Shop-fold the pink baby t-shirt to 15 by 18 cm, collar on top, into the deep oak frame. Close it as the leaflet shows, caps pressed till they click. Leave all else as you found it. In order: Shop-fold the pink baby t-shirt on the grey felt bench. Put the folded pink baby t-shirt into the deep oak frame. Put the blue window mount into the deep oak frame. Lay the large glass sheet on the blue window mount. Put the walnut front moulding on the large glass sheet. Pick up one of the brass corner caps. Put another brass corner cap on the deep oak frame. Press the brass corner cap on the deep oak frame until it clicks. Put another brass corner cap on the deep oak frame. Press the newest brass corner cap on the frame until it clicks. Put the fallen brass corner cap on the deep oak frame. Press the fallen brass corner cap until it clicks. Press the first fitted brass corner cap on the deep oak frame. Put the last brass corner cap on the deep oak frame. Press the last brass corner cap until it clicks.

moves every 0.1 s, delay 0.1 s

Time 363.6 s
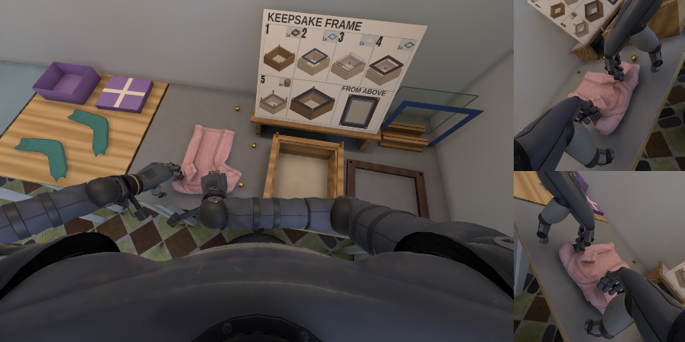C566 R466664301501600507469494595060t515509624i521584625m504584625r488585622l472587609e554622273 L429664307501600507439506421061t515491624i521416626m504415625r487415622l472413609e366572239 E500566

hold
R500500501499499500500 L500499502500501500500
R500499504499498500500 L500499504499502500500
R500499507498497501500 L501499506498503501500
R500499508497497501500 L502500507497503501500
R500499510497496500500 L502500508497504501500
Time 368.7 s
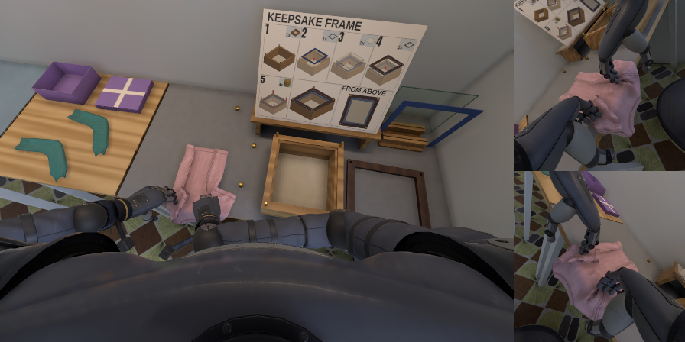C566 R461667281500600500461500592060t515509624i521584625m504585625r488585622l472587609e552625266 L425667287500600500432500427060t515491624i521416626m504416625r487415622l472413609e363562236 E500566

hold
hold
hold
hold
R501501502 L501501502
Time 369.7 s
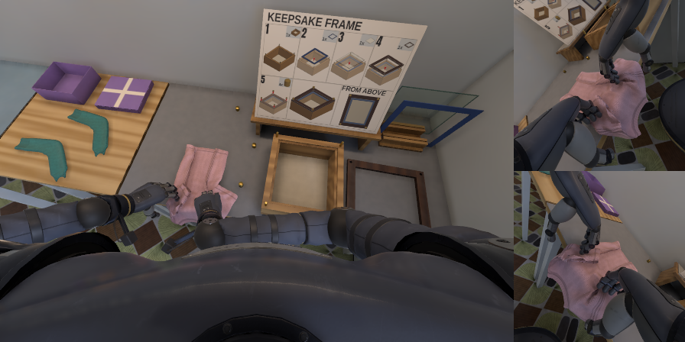C566 R462668285500600500461500592060t515509624i521584625m504584625r488585622l472587609e552625267 L426668291500600500432500427060t515491624i521416626m504416624r487415622l472413609e363564238 E500566

R503500516 L503500515
R503500515 L503500515
R503500515 L503500515m500498501
R503501515 L503500515
R502501515m501501500 L502500516
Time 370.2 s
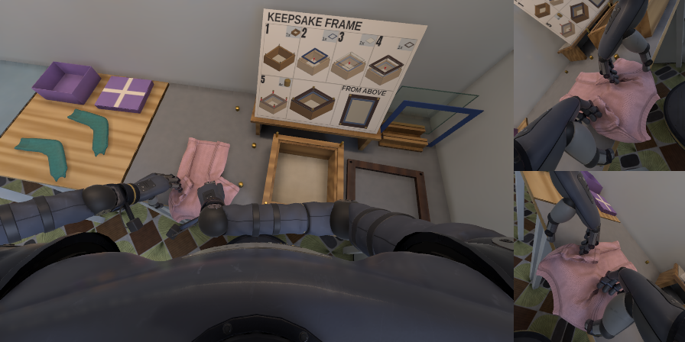C566 R463668293501600500461500592060t515509624i521584625m504584625r488585622l472587609e554623271 L427668299500600500432500427060t515491624i521416626m504416625r487415622l472413609e364568241 E500566

R502500515 L502501516
R503500515 L503501515
R503500515m500501501e504495510 L503500515
R503500515 L503500515
R503500515 L503501515
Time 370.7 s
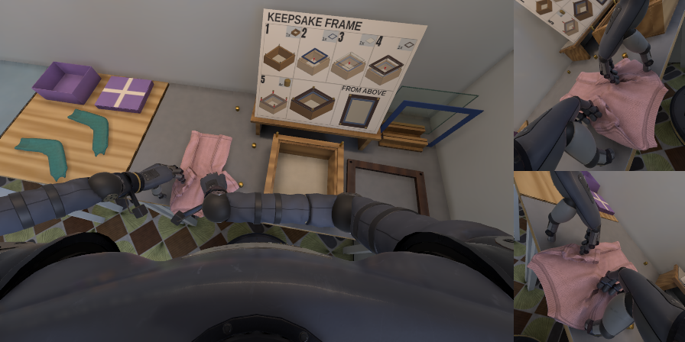C566 R465668301500600500461500592060t515509624i521584625m505584625r488585622l472587609e555622275 L428668308500600500432500427060t515491624i521416626m504416625r487415622l472413609e366571245 E500566

R503501515m499501500 L503501515
R503501515 L502500514
R502500513 L502500513
R502500510 L501501511
R501500507 L501501507
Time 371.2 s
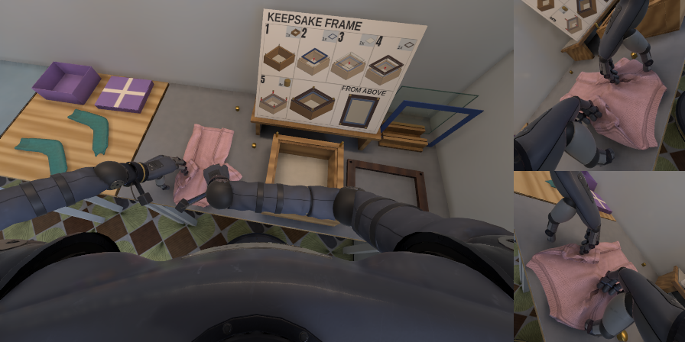C566 R466668309500600500461500592060t515509624i521584625m504584625r488585622l472587609e557620278 L430668315500600500432500427060t515491624i521416626m504416626r487415622l472413609e367575249 E500566

R501501505 L501500504
Lm499499500
hold
R500500500
hold
Rt500504500i500495500m500496500r500496500l500496500 Lt500496500i500504500m500504500r500504500l500504500
R500496500t500512500i500487500m500488500r500488500l500488500 L500497500t500488500i500512500m501512500r500512500l500512500
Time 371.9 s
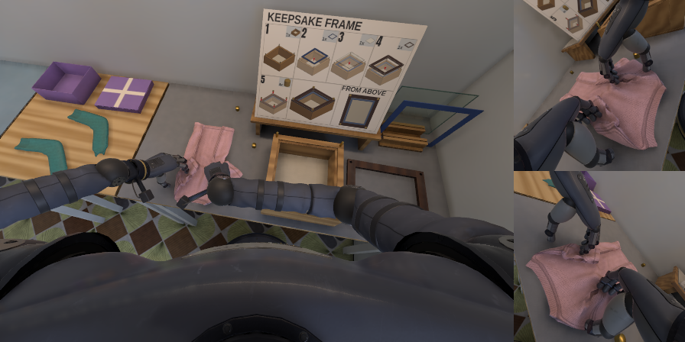C566 R466668310500600500461500592060t515509624i521584625m504584625r488585622l472587609e557619279 L430668316500600500432500427060t515491624i521416626m503416625r487415622l472413609e368576250 E500566

R500492500t500512500m500488500r500488500l500488500 L500492500t500488500r500512500l500512500
R500486500t500511500i500488500m500488500r500488500l500489500 L500487500t500489500i500512500m500512500r500512500l500511500
R501483501t500508500i500496500m500495500r500495500l500495500 L501483501500501500500t500492500i500506500m500505500r500505500l500505500
R504484504500503500500t500503500i500496500m500496500r500495500l500496500 L500484504500503500500t500497500i500505500m500505500r500504500l500504500
R507487507500506500500t500503500m500498500r500498500e502497505 L500487507500505501500t500497500r500502500
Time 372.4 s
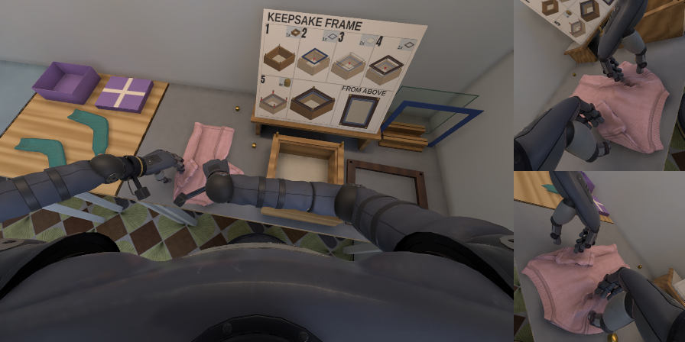C566 R467662311500600500461500592030t515524625i521569625m504569625r488570622l472572609e557619280 L430662317500600500431500427030t515476625i521431626m504430625r487430622l472429609e367573250 E500566

R510490510500508500500t500504499i500497500m500497500r500493500l500493500 L499491509500507500500t500497499i500504499r500508500l500507500
R511493512500509500500t500501500i500499500m500499500r500499500l500499500 L499493511500509500500t500498500i501500500r500501500l501500500
R512494512500510500500r500501500 L499493511500509500500i500499500
R512493512500509500500i500501500 L500493511500509500500l500497500
R512493512500509500500 L500493511500509500500
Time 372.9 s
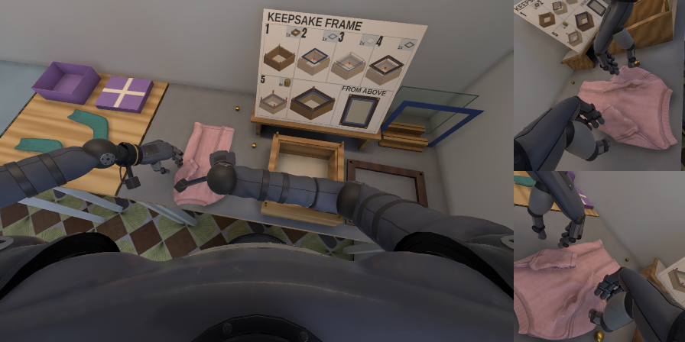C566 R472657316500600500477500597025t515526624i521566625m504567625r488567622l472569609e558618281 L430657322500600500422500438026t515474624i521433625m504433625r487433622l473431609e367571253 E500566

R512494512500510500500 L499493511500510500500
R512494512500510500500 L499493511500510500500
R511493511500509500500 L499493511500509500500
R509494510500508500500 L500494510500507500500
R508495508500506500500 L500496507500506500500e502500508
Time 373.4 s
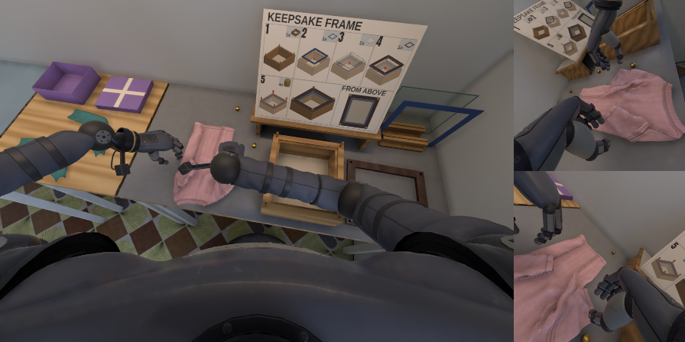C566 R478653322500600500494500600026t515526624i521567625m504567625r488568622l472570609e559618281 L429653328500600500412500452026t515474625i521432625m504433625r487432622l472430609e368572257 E500566

R506497505500504499500 L500497505500504500500
R504498503500503499500 L500497503500503500500
L500499501
hold
R500500500 L500500500
hold
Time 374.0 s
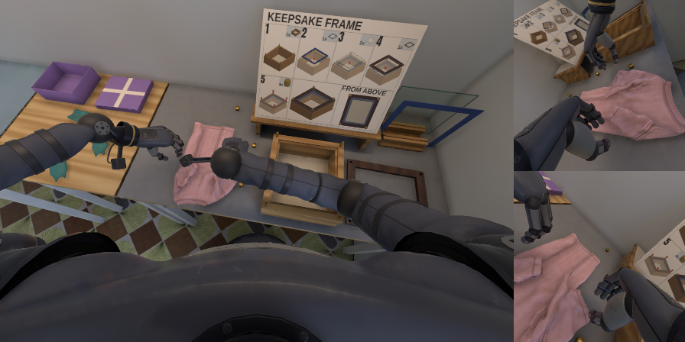C566 R480652325500600500500500600026t515526624i521567625m504567625r488568622l472570609e558618282 L429652330500600500409500458026t515474625i521432625m504433625r487432622l472430609e369573260 E500566

hold
R500500500500498500500 L501500500500499500500
R501501499500495500500 L502501499
R501502499500491500500e511496504 L504502499500498500500
R501503499500489501500 L506503499500498500500
R501504499500487501500 L507503499500498500500
R501504498500485500500 L507504498500497500500
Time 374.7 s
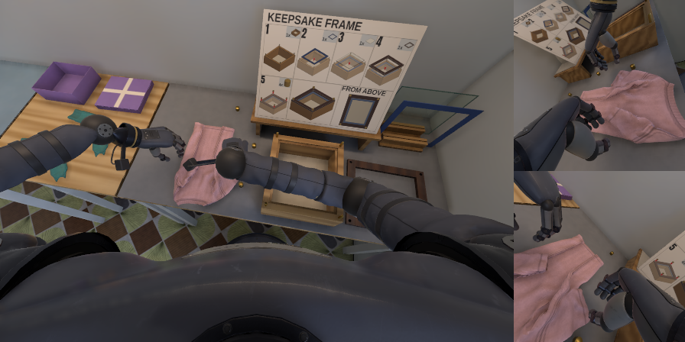C566 R481653324500600500488500599026t515526624i521567625m504567625r488568622l472570609e562617283 L431653330500600500410500456026t515474625i521432625m504433625r487432622l472430609e369573260 E500566

R501503498500485500500 L507504498500497500500
R501504498500485500500 L507504498500497500500
R501504498500485500500 L507503499500497500500
R501504498500485500500e515492507 L507503499500497500500
R501504498500485501500e514492508 L506504499500497500500
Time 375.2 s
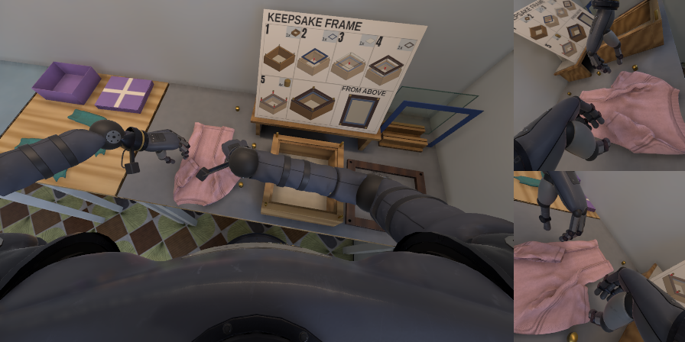C566 R481655323501600500461500592026t515526624i521567625m504567625r488568622l472570609e570615285 L434655329500600500413500451026t515474625i521432625m504433625r487432622l472430609e370575261 E500566

R501504498500485501500 L506504499500497500500
R501504498500485500500 L507503499500497500500
R501503499500485500500 L507503498500497500500
R501503499500485500500 L507504498500497500500
R501504498499485500500 L507504499500497500500
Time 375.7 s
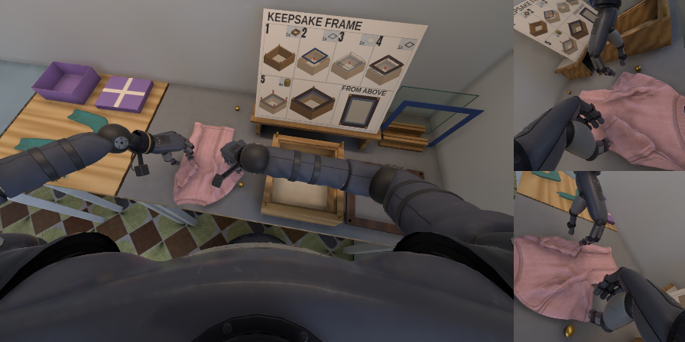C566 R481657323500600500437500578026t515526624i521567625m504567625r488568622l472570609e576610288 L438657328500600500416500446026t515474625i521432625m504433625r487432622l472430609e370576261 E500566

R501504498500485500500 L505505499500497500500
R501504498500485501500 L503506499
R501504498500486501500 L502507499
R501504498500486500500 L501507500
R501504499500487500500 L500507500
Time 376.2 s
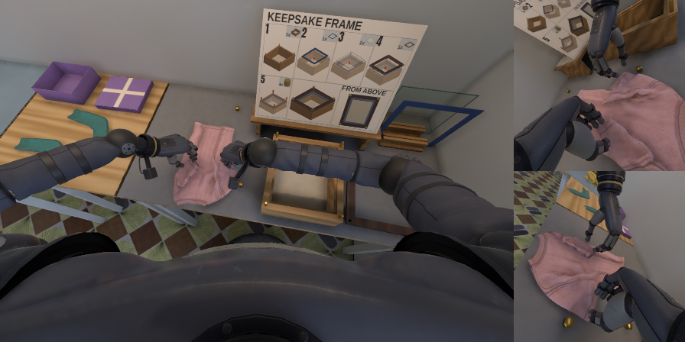C566 R482659321500600500418500557026t515526624i521567625m504567625r488568622l472570609e581605292 L440660328500600500418500443026t515474625i521432625m504433625r487432622l472430609e372579262 E500566

R501503499499490500500 L500507500
R500501499499493500500 L500507500
R500502499500496500500 L500505500
R500507500500498500500e500498502 L500503499
R501512500 L500502500
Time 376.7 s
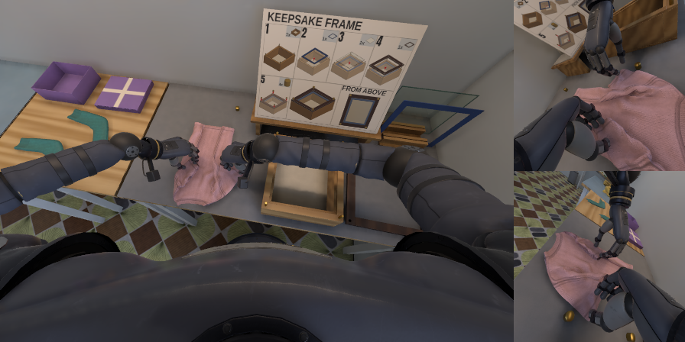C567 R482661321500600500410500543026t515526624i521567625m504567625r488568622l472570609e582602295 L440663328500600500418500443026t515474625i521432625m504433625r487432622l472430609e372580262 E500566

R500512500
R500511500
hold
hold
R500500499 L500500499
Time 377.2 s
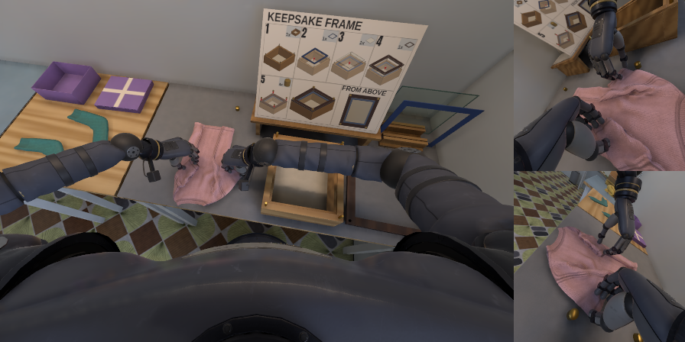C566 R482666321500600500409500542026t515526624i521567625m504567625r488568622l472570609e581603294 L440664328500600500418500443026t515474625i521432625m504433625r487432622l472430609e373581262 E500566

hold
hold
hold
R500502500 L500502500
R500503500 L500503500
R500503500 L500504500
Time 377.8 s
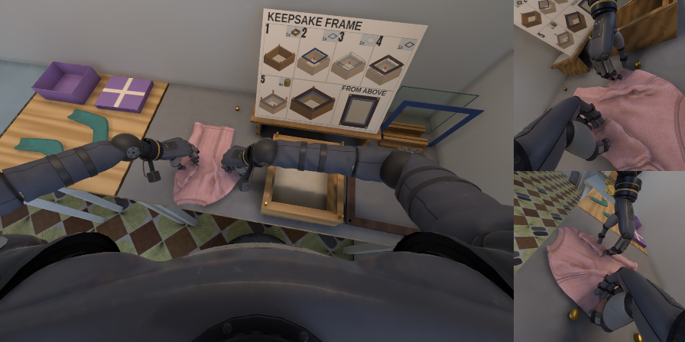C566 R482667321500600500409500542026t515526624i521567625m504567625r488568622l472570609e581603294 L440664328500600500418500443026t515474625i521432625m504433625r487432622l472430609e373581262 E500566

R500503500 L500504500
R500504500 L500505500
R500504500 L500504500
hold
hold
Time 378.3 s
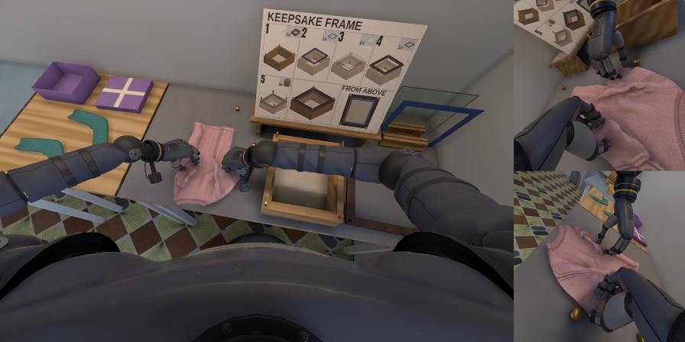C566 R482669321500600500409500542026t515526624i521567625m504567625r488568622l472570609e581604294 L440667328500600500418500443026t515474625i521432625m504433625r487432622l472430609e373582262 E500566

hold
R501501499501500502500t500506500i500496500m500495500r500494500l500495500 L500501500t500494500i500505500m500505500r500505500l500505500
R501501499502500503500
R501501500501500502500t500506500i500496500m500495500r500494500l501494500 L501501500t500494500i500505500m500505500r500505500l500506500
Rt500505500i500496500m500495500r500494500l501494500 Lt500495500i500506500m500505500r500505500l500506500
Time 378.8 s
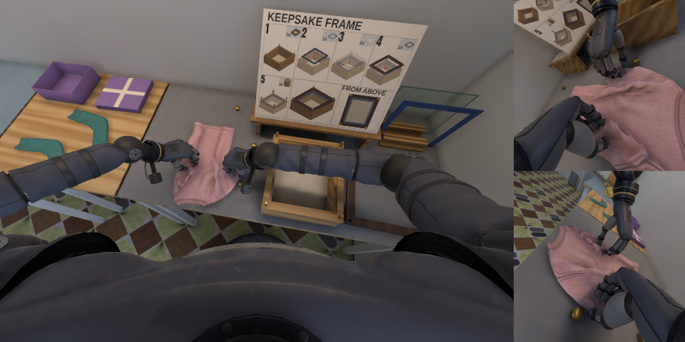C566 R482669321497600502409497542018t515530625i521564625m504563625r488563622l472565609e582604293 L440667328500600500418500443017t515469625i521437626m504437625r487437622l472435609e373582262 E500566

Rt500505500i500496500m500495500r500494500l500494500 Lt500495500m500505500r500505500l500506500
Rt500505500i500496500m500495500r500494500l500495500 Lt500495500i500506500m500505500r500506500l501506500
Rt500505500i500495500m500495500r500494500l500494500 Lt500494500i500506500m500506500r500506500l501506500
Rt500506500i500495500m500495500r500494500l500494500 Lt499494500i500506500m500506500r500506500l500506500
Rt500506500i500495500m500495500r500494500l500494500 Lt499493499i500507499m500506499r500506500l500506500
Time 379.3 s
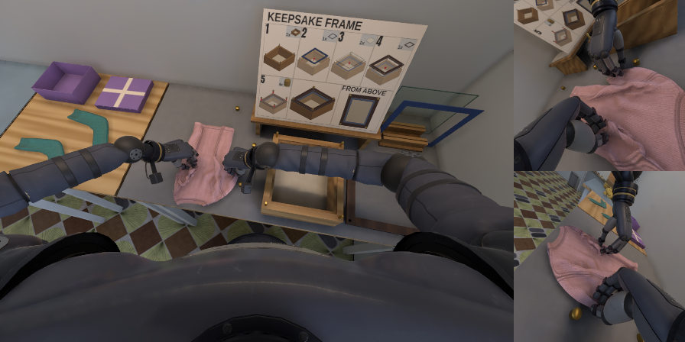C566 R482669321497600501409497542005t515537625i521558625m504556625r488554622l472556610e582604293 L440667328500600500418500443005t516464625i521444626m504444626r487445622l473444610e373582263 E500566

Rt500506500i500495500m500495500r500494499l500494500 Lt500491499i500508498m500506499r500506500l500506500
Rt500508499i500494500m500495500 Lt500492499i500508498m500506499r500506500
Ri500494500m500494500 Lt500496498i500503499m500506499
Rt500504498i500492498m500496499r500499500 Lt500491497i499505498m500502499
Rt501510497i500494498 Lt501484495i499508497m500503498
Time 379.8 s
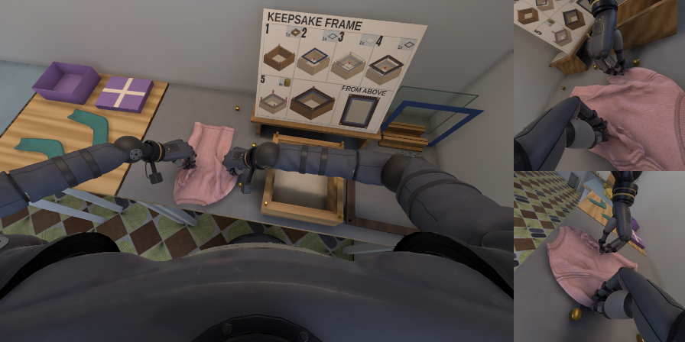C566 R482668321497600502409497542000t515539626i521553626m504551627r488547621l472549610e582604293 L440667328500600500418500443000t515463626i521447626m504450626r487453622l472451610e373582263 E500566

Rt501517495i499492497m501495497 Lt501479493i499511496m500504497
Rt502522493i499491496m501495497 Lt501479493
Rt502522493
Lm501504498
Rm500494497 L500500500t501480493
R501500500 L500497500
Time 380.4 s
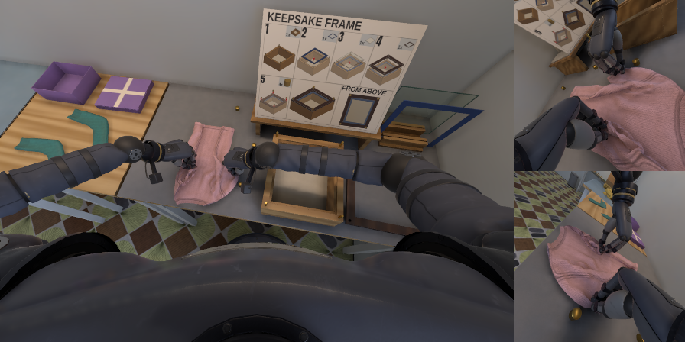C566 R482668321497600501409497542000t514539626i522550625m504551626r488547621l472549610e582604293 L440667328500600500418500443000t515461626i521446627m504450625r487453622l472451610e373582263 E500566

R501498500 L500493499
R500496500 L500487499
R500495500 L500484498
R500495500 L500484496500502500500
R500495501 L502487494500505500500
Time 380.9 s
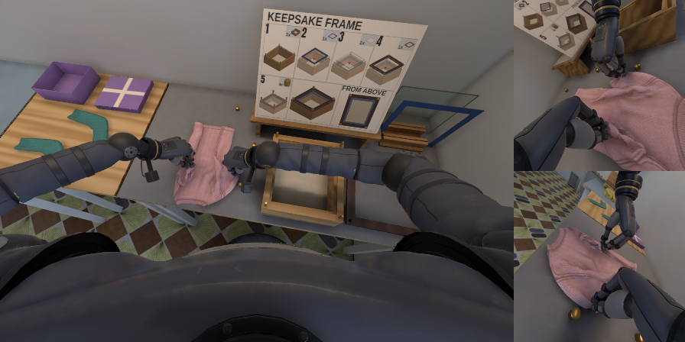C566 R482667321497600501409497542000t514540626i522549625m503550626r488547621l472549610e582604293 L440661327500600500418500443000t515461626i521446627m504450625r487453622l472451610e372580261 E500566

L503490494500507500500
R500499500 L504492493500508500500
L504493493500508500500
L504493493500509500500
L503494493499508500500
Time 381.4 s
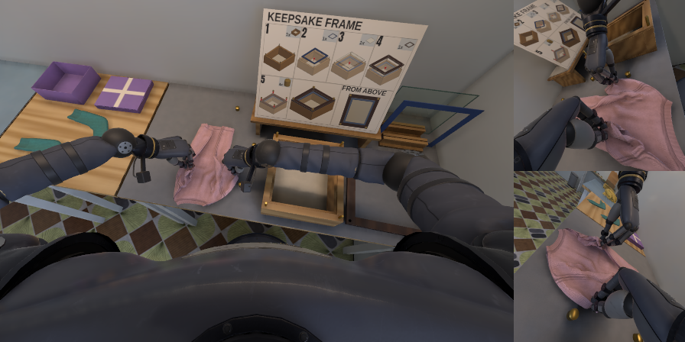C566 R482666321497600501409497542000t514540626i522549625m503550626r488547621l472549610e583604293 L442656323500600500411500455000t516461626i521446627m504449625r487453622l472451610e370576261 E500566

L503496495499506500500
L502498497500504500500
L501498498
L500499498500501500500
hold
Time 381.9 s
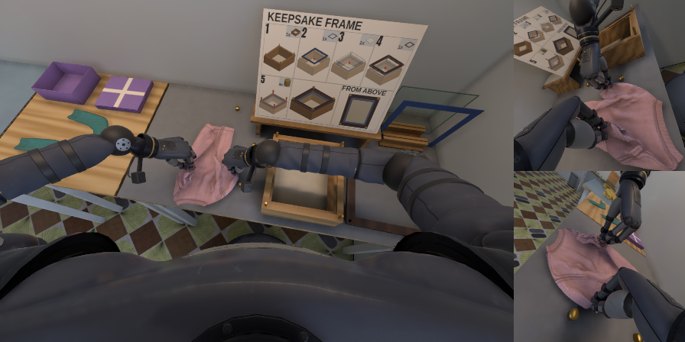C567 R482666321497600501409497542000t514540626i522549625m503550626r488547621l472549610e582604293 L443655321500600500407500462000t516460626i521446627m504449625r487453622l472451610e370576261 E500566

L500500500
hold
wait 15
L501501502
L503503504500499500500
L504504506
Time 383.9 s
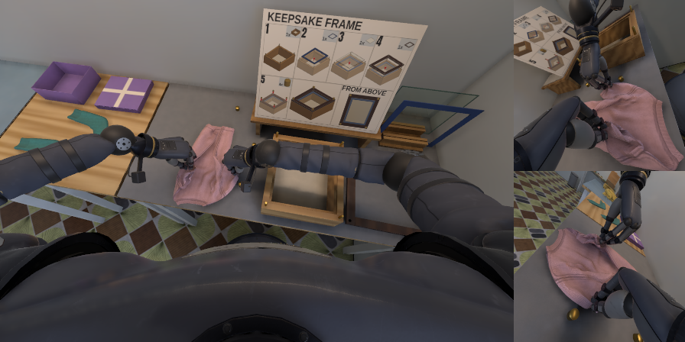C566 R482666321497600501409497542000t514540626i522549625m503550626r488547621l472549610e583604293 L443655322500600500407500462000t516460626i521446627m504449625r487453622l472451610e370576261 E500566

L504506508500499500500
L505507510500498500500
L506508511
L506508510501498500500
L505510509e506505509
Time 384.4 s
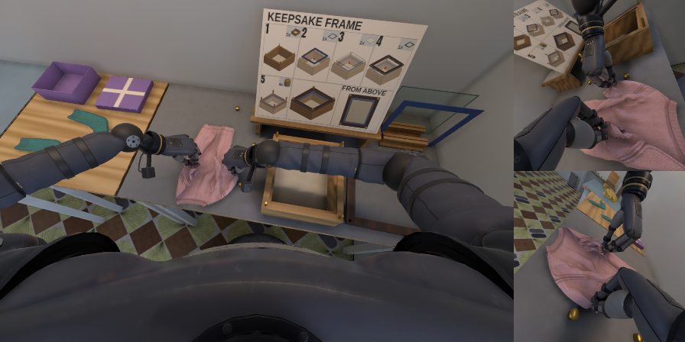C566 R482666321497600501409497542000t514540626i522549625m503550626r488547621l472549610e583604293 L446659327500600500408500460000t516460626i521446627m504449625r487453622l472451610e373580265 E500566

L505511507500498500500e507506508
L506511507500498500500e507508507
L505510505
L504508504500499500500
L502505503
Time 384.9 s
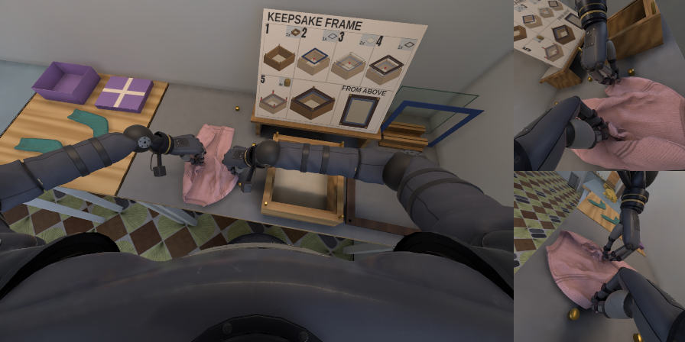C567 R482666321497600501409497542000t514540626i522549625m503550626r488547621l472549610e582604293 L448664330500600500410500457000t515460626i521446627m504449625r487453622l472451610e377584268 E500566

L502504502
hold
hold
hold
hold
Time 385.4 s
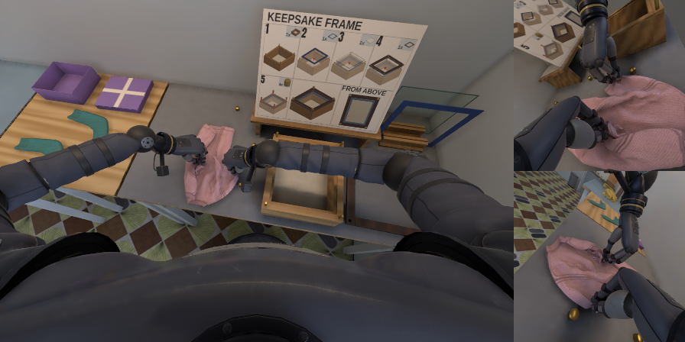C566 R482666321497600501409497542000t514540626i522549625m503550626r488547621l472549610e582604293 L449666331500600500410500457000t515460626i521446627m504449625r487453622l472451610e378585269 E500566

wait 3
L498499499500499500500
L496497498
L493496496500499500500
L492495495500498500500
L490495494500498500500
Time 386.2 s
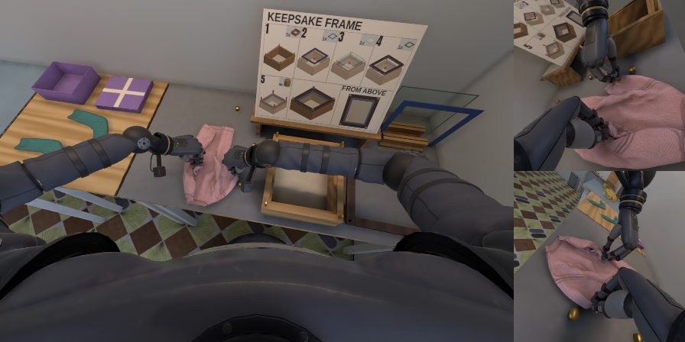C566 R482666321497600501409497542000t514540626i522549625m503550626r488547621l472549610e582604293 L447664330500600500411500455000t515460626i521446627m504449625r487453622l472451610e376584268 E500566

L489495493500498500500
L489498491500498500500
L491501490500498500500
L493503491500498500500
L494503492500498500500
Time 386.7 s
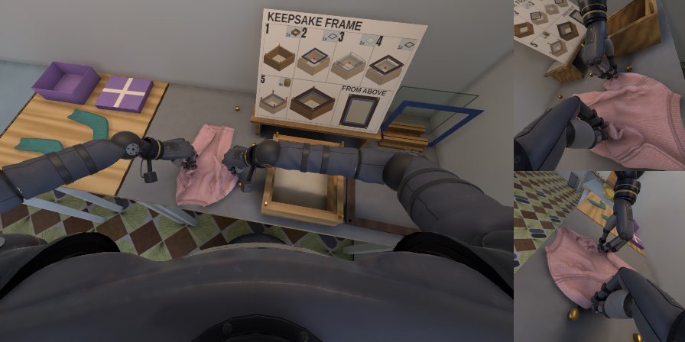C566 R482666321497600501409497542000t514540626i522549625m503550626r488547621l472549610e583604293 L441663325500600500413500451000t515460626i521446627m504449625r487453622l472451610e373580263 E500566

L495502495
L497501497
hold
L500500499
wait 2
L502501500
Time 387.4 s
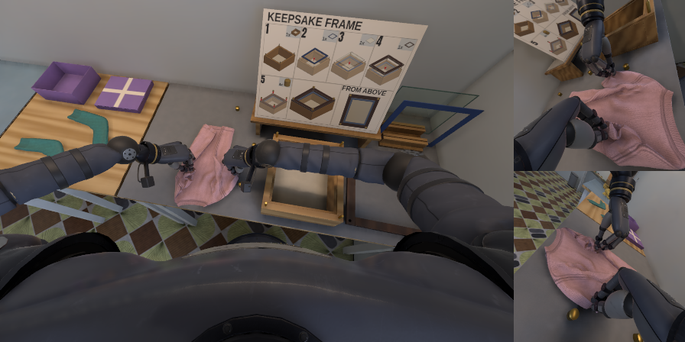C566 R482666321497600501409497542000t514540626i522549625m503550626r488547621l472549610e582604293 L440664323500600500413500450000t515460626i522446627m504449625r487453622l472451610e371579261 E500566

L505501500
L507501500
L507501500
L506502500
L505502500
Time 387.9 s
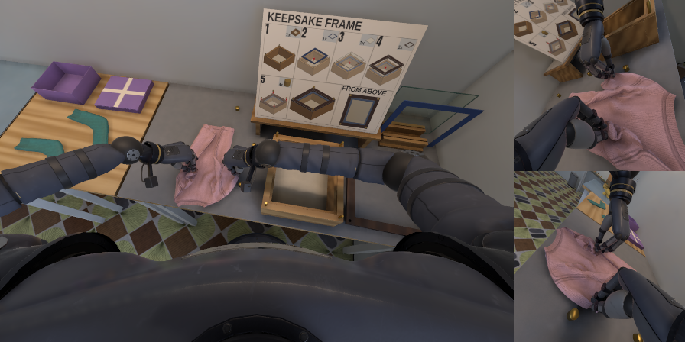C566 R482666321497600501409497542000t514540626i522549625m503550626r488547621l472549610e582604293 L442665324500600500413500450000t515460626i522446627m504449625r487453622l472451610e372580262 E500566

L503501500
hold
hold
Lt501484494i499510496m500502498r500497500l500498500
Lt500497498i499499499m500493500r500489501l498491501
Lt500512499i500488500m500487500r500481500l499480501
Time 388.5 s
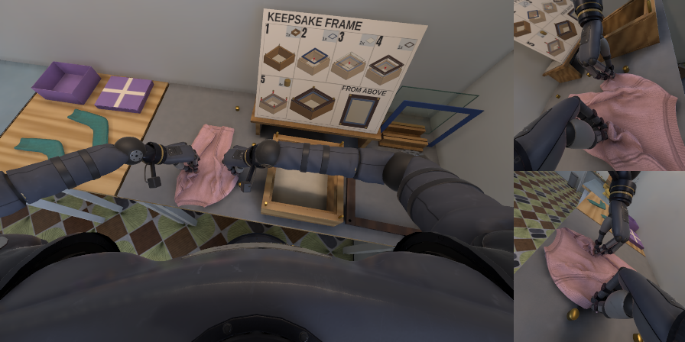C566 R482666321497600501409497542000t514540626i522549625m503550626r488547621l472549610e582604293 L443665324500600500413500450000t515460626i522446627m504449625r487453622l472451610e373581262 E500566

Lt500518499i500484499m500484500r500480500l500479500
Lt500519499i500484499m500488500
Lt500510500i500492499m500491500r500492499l501493499
Lt500503500l501497499
Lr500498500
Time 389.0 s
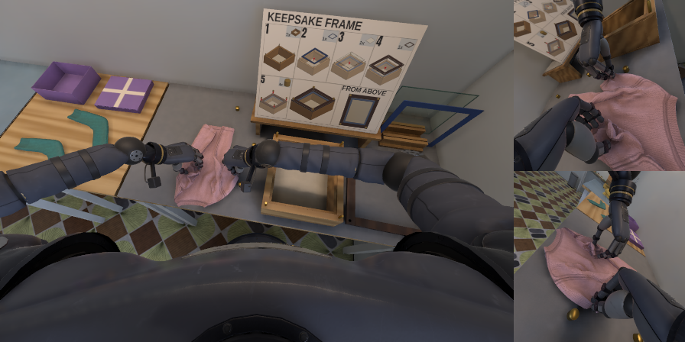C566 R482666321497600501409497542000t514540626i522549625m503550626r488547621l472549610e582604293 L443665324500600500413500450033t515478624i521428625m504431625r487430622l472427610e373581262 E500566

hold
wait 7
L500498500
L500494500
L499490501
L499486501
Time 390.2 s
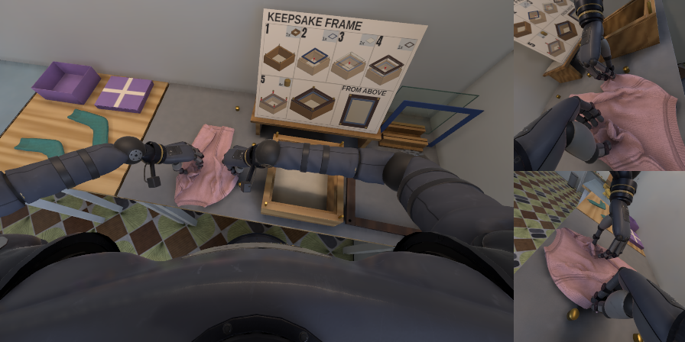C566 R482666321497600501409497542000t514540626i522549625m503550626r488547621l472549610e583604293 L443664324500600500413500450035t515478624i521428625m504429625r487428622l473426609e373581262 E500566

L496485502
L491486504500502500500
L487489506500505500500
L484491508500506500500
L482492508500506500500
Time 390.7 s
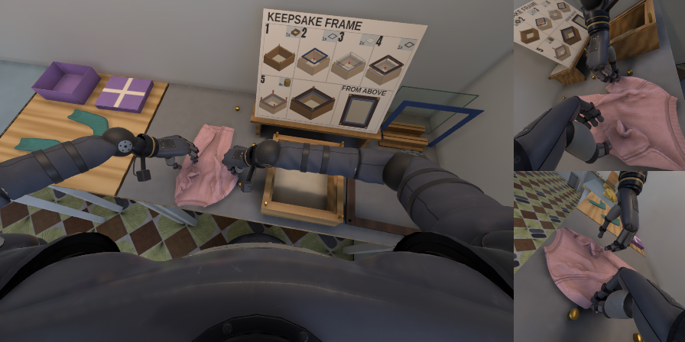C566 R482666321497600501409497542000t514540626i522549625m503550626r488547621l472549610e582604293 L440657325500600500412500453035t515478624i521428625m504429625r487428622l473426609e370576261 E500566

L482491507500507500500
L484492506500506500500
L487494506500505500500
L490496504499504500500
L494497503
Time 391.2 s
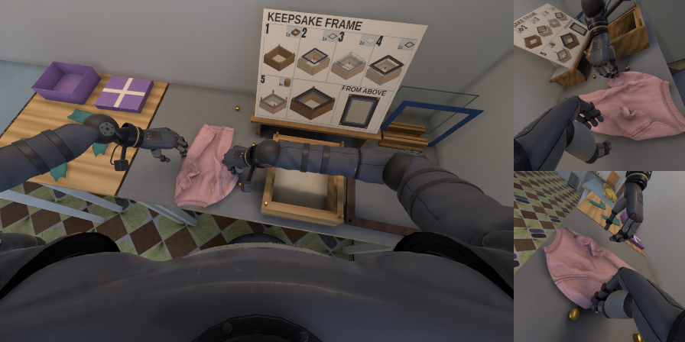C566 R482666321497600501409497542000t514540626i522549625m503550626r488547621l472549610e583604293 L431653329500600500407500463035t515478624i521428625m504429625r487428622l473426609e370574261 E500566

L496498502500501500500
hold
hold
hold
hold
R499496500 L498500497500499500500
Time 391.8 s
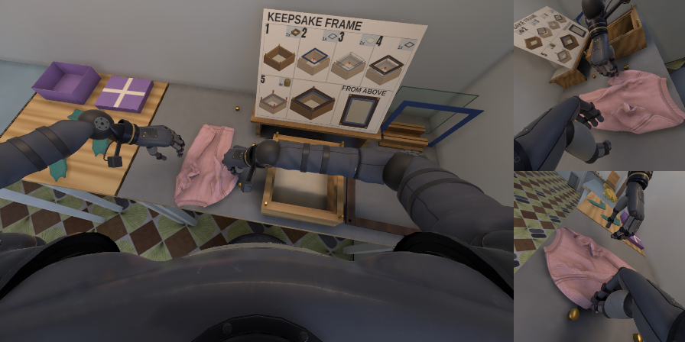C566 R482666321497600501409497542000t514540626i522549625m503550626r488547621l472549610e583604293 L429652330500600500406500466035t515478624i521428625m504429625r487428622l473426609e369574261 E500566

R497492500500500498500 L494500494
R495489500500500497500 L489500491500498500500
R494489499499500497500 L485500488500496500500
R492488499499500497500 L483500486500495500500
R490487500500500497500 L482500485500496500500
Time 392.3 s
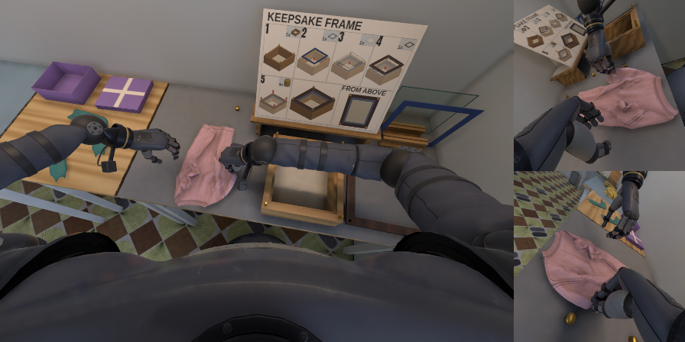C566 R481662321501600501409500542000t514540626i522549625m503550626r488547621l472549610e580602295 L425652326500600500407500462035t515478624i521428625m504429625r487428622l473426609e367571257 E500566

R487488499500500497500 L481500485500496500500
R485488499499500496500 L481500485500495500500
R482489499499500496500 L481499485500495500500
R481490500499500496500 L481500485500496500500
R479493499499500496500e474493510 L484500487500496500500
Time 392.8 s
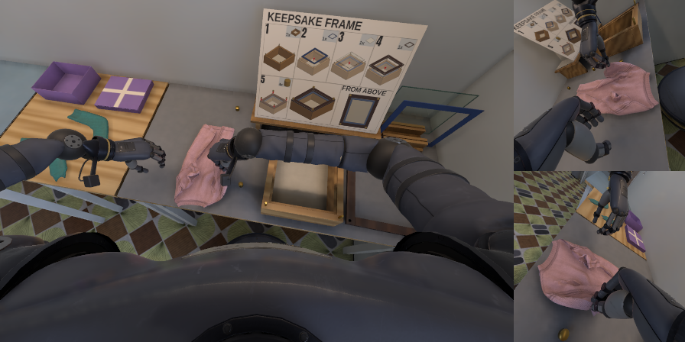C566 R473656320507600500409506542000t514540626i522549625m503550626r488547621l472549610e572600300 L415652318500600500411500454035t515478624i521428625m504429625r487428622l473426609e364562249 E500566

R478494499500500495500 L488500490500497500500
R478498499500500495500 L492500493499498500500
R478500499499500496500 L495500495
R478503499499500496500 L497500498
R480505499500500496500
